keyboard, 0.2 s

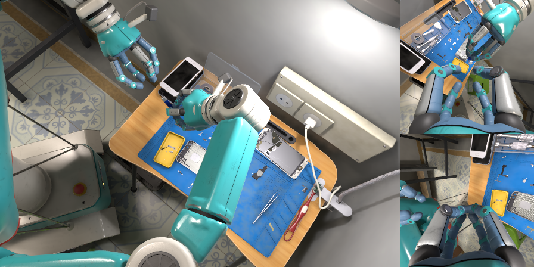R -27 605 292, -59 73 34, 10 49 -87, 7, tips 0 -8 121, 7 0 122, 0 12 123, -12 0 122. L -93 543 341, 51 74 -43, 61 -67 -43, 34, tips 0 23 123, 23 0 123, 0 -24 123, -24 0 124. Base. Camera 785, 4 93 36, 100 -5 0

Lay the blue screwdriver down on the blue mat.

R> d19 r1 s14 q12 l4 x7 L> a9 r13 w7 x1
